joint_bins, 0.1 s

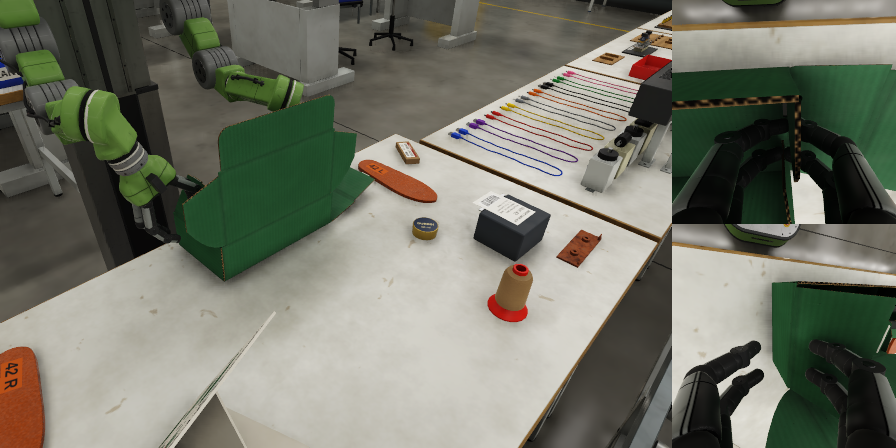R joints 6 1 46 66 153 136 38, 556 -154 128, 12 37 -92, -8 93 36, 53, tips 19 -33 146, 18 36 146, -18 33 146, -18 -33 146. L joints -4 -10 48 62 34 -107 -55, 542 165 25, 20 -1 -98, 5 100 1, 0, tips 19 13 148, 18 -1 139, -18 -7 142, -18 7 141. Torso joints 793. Base. Camera 1258 -469 663, -55 58 -60, 71 70 3

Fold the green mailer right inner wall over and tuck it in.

125 128 125 129 131 123 134 109 128 128 128 128 128 128 128 128 128 128 128 128 128 128 128 128 128 128 128 0 128 128 128 128 128 128 128 128 128 128 128 128 128 128 128 128
